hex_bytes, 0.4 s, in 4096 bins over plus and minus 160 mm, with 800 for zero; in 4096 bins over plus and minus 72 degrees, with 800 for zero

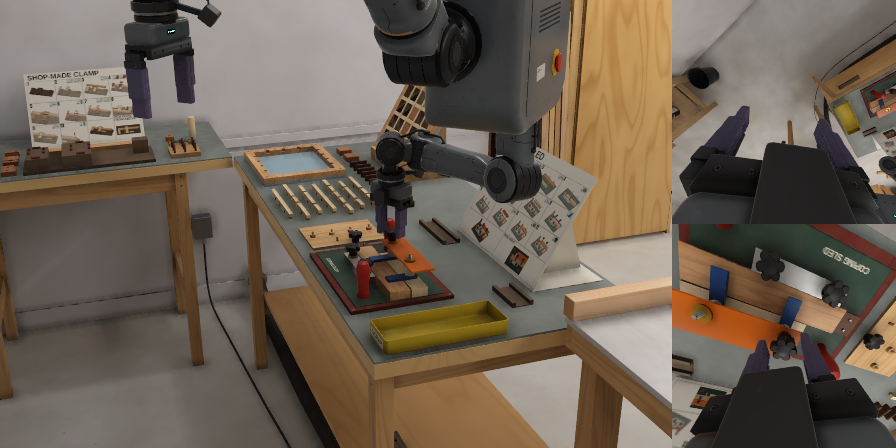R 117 773 1928, 0 100 0, -74 0 67, 47. L -268 290 1265, 0 100 0, 47 0 88, 94. Base. Camera 883, -1 36 93, 100 2 0

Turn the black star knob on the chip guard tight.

7F98088017FD7FD7E9FFF800800800800800800000800800800
